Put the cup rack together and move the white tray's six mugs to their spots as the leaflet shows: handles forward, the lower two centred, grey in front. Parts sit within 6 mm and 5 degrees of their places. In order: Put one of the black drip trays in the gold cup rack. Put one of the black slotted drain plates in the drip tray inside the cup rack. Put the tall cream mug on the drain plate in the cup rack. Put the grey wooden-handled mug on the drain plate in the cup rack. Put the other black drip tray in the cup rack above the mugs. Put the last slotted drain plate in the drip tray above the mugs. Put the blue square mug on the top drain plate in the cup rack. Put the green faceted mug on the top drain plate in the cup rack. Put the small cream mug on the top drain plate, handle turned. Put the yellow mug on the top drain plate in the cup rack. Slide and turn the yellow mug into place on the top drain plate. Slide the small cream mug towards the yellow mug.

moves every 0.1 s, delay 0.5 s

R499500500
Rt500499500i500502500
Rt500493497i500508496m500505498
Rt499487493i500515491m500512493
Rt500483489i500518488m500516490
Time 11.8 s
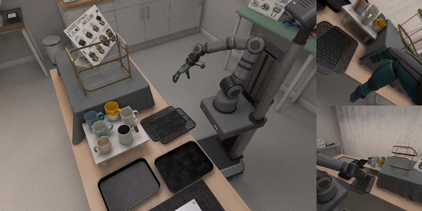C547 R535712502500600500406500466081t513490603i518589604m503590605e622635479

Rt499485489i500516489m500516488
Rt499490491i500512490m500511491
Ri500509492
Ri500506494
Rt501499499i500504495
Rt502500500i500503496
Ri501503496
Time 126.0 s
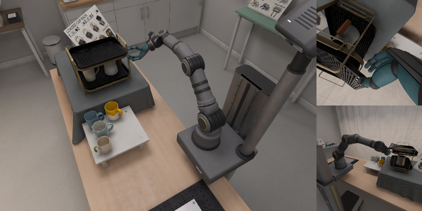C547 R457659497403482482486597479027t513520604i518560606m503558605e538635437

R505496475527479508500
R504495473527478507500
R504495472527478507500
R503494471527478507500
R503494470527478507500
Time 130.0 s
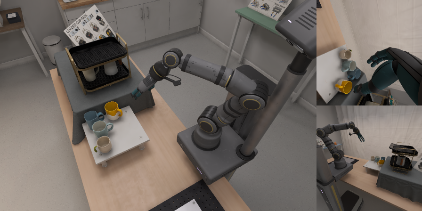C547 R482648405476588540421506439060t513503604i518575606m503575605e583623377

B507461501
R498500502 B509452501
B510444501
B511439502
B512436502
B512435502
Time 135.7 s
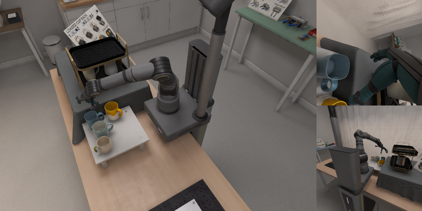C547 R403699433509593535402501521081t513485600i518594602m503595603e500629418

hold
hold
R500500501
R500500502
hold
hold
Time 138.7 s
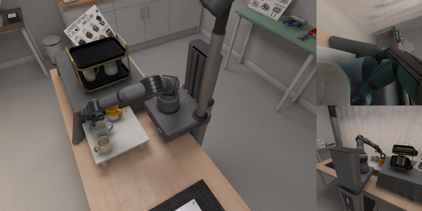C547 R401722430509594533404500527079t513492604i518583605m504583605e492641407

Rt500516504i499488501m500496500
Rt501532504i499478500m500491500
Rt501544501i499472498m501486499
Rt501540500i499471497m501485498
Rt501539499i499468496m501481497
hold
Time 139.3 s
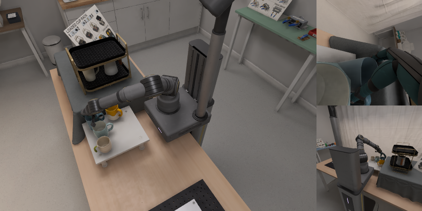C547 R401722430509594533404500527079t513488603i518580606m503579605e492641407

R500500501
hold
R500498501
R500488500
R498474499
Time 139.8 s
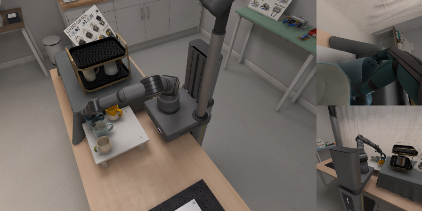C547 R401722430509594533404500527070t513496605i519579606m503579605e492641407

R493460496500499500500
R488452492500498500500e502484515
R481448487500497500500
R477446485500496500500
R481443489500496500500
R490440496
R501438506
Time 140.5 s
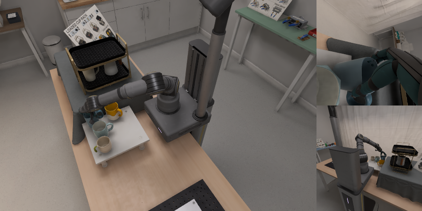C547 R400714430509594533404500527070t513496605i519578606m503579605e494638409

R508439512500499500500e510482522
R513441518t501537500e512480525
R515442522501500499500e513481526
R517444526501501499500
R519447528500502499500
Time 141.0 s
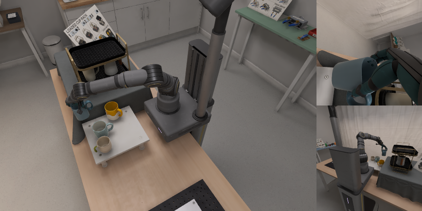C547 R393686425507594533402500522070t513496605i519578606m503579605e493631417

R521449532500502500500
R522451535500503500500
R522454538
R521457541501503499500
R519462546501503499500
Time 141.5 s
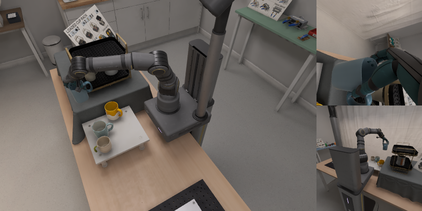C547 R399659434507594533402500521070t512495605i519578606m503578605e500622429

R518466551501503499500
R515473555500503500500
R512478558500503500500
R508486561
R505493563
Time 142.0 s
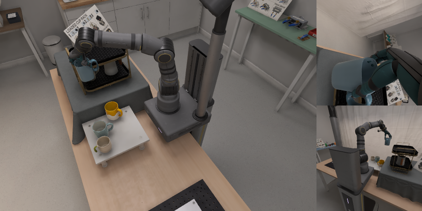C547 R408640448508594533403500524070t512495605i519578606m503578605e505618440

R501499563
R499503563501500500500
R497505563501499500500
R496506563501498500500
R496506562500497500500
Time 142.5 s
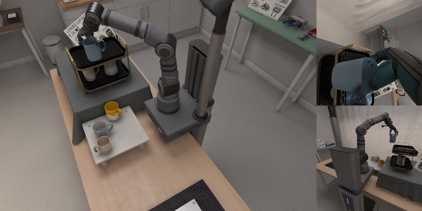C547 R415628476510594532404500528070t512495605i519578606m503578605e506617448

R497506559500497500500
R498505547500497500500e493508532
R499503533501498500500
R499501517
R499500506
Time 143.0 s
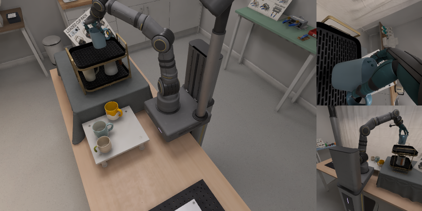C547 R415629505509594533404500527070t512495605i519578606m503578605e502617462

Rt502537500i498469496m502483498
hold
hold
hold
hold
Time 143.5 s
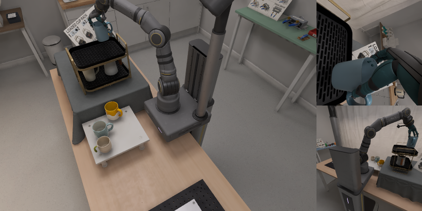C547 R414631522508594533403500523070t512495605i519578606m503578605e499620472

R499499498
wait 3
R499511500500500501500
R499523500500500503500
R500530500
R500529499
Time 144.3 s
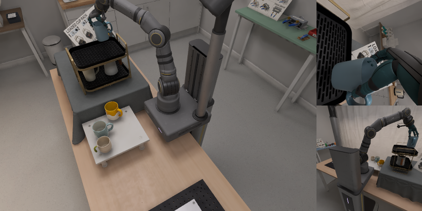C547 R414631522508594533403500524070t512495605i519578606m504578605e500620471

R499523499t502536501
R499516500
R500508500
R500503500
hold
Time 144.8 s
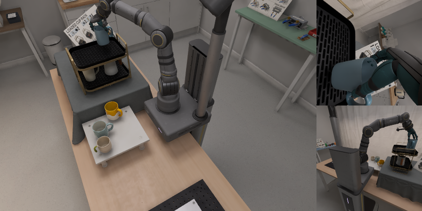C547 R414640522506594534403498524070t513495605i519578606m504578605e503618466

hold
Rt501518503i498484500m500491500
Rt500501500i500500501m500499500
Rt500499499i500501500m500501500
Rt500499499i500501500m500502500
Rt500499499i500501500m500502500
Rt500498499i500502500m500503500
Rt499492496i500510498m500510499
Rt500492496i499511497m500511498
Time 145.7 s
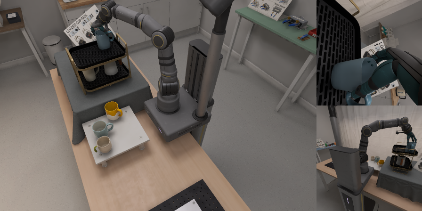C547 R414644522506594533403498524073t513493604i519579606m504579606e503617464

Rt500494497
Rt500498500
Rt500501502
Rt500503502
hold
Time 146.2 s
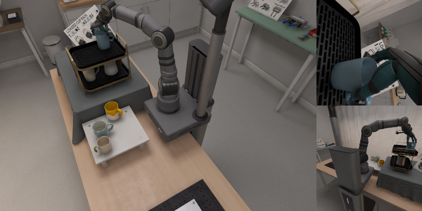C547 R414644522506594533403498524081t513490602i519583605m504583606e503617464

hold
hold
R500487499500500499500
R499475495500501498500t500496498i500503498m500504498
R497468478499502498500i500504498
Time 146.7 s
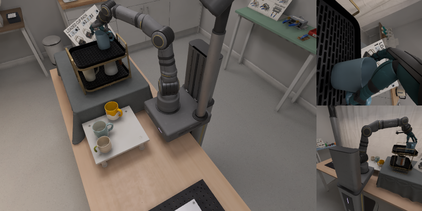C547 R414644522506594533403498524081t512485601i518592603m504592604e503617464

R494472458499504499500
R493483439499504500500
R495496429498504500500
R497508425497504500500
R498515425497504501500
R499521426497503501500e513502457
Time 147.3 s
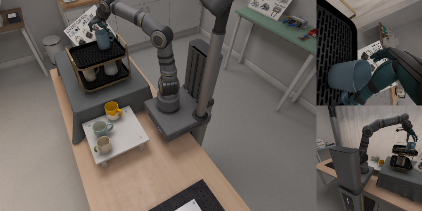C547 R414636518508594533403499525081t513484600i518595601m504595602e502618465

R500525427496502501500e513504459
R501530430495502500500e512506463
R501534432495502501500
R502539436494502501500
R502544438494501501500
